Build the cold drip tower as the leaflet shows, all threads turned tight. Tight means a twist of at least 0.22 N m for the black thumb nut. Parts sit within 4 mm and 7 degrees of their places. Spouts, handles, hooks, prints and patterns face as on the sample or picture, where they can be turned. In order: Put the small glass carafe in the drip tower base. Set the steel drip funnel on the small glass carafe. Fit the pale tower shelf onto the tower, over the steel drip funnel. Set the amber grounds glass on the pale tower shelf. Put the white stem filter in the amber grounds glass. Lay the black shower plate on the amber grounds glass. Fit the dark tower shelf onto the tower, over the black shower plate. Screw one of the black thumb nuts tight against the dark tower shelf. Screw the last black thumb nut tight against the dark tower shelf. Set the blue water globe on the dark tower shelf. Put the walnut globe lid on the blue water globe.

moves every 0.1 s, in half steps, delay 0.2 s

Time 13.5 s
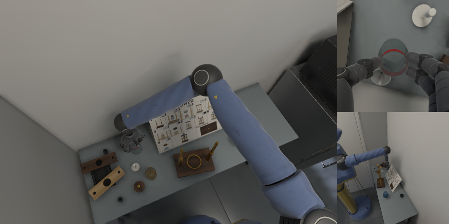C563 R443814359500600500420500440047t500465677i515534678m485534678e533666369

R500498496t500513497i500494498m500493498
Ri500492498m500492498
Rt500512497i500491498m500491498
hold
hold
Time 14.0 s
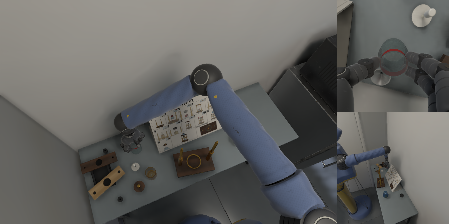C563 R444814359500600500420500440044t500466676i515533678m485533678e533666369

R499480497
R499460497
R499432497
R502412497e517442499
R508396495e523430498
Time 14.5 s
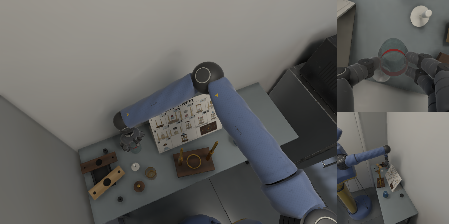C563 R444807359500600500420500440044t500466676i515533678m485533678e535661369

R515392495e529432499
R532400494498498499500e542438505
R550412492498494499500e554440508
R573428490498492499500i500496499m500489497
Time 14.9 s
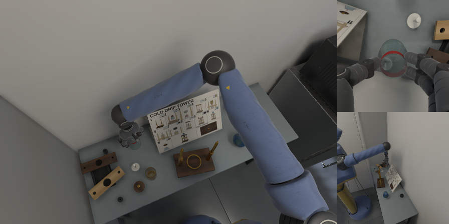C563 R446788358499600501420500440042t500467676i515530677m485534678e540649369

R586436488499490497500
R593444488499490497500
R596448487498490499500e589458514
R599452490498490499500e592460511
